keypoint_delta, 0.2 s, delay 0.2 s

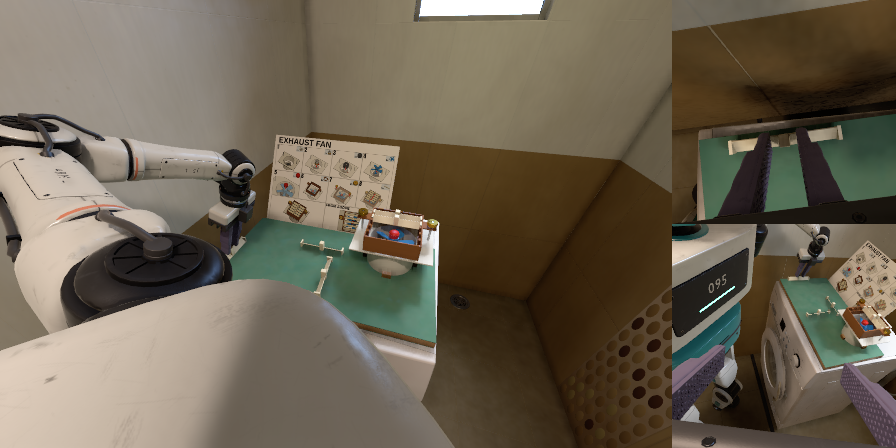R 289 95 -72, -58 58 56, 65 -8 76, 128. L -299 477 559, -31 95 9, 28 1 96, 28. Base. Head 63 36. Camera 537, 0 58 81, 100 0 0

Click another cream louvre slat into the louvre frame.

R500500500 L499512500501499500501500500 B500500500
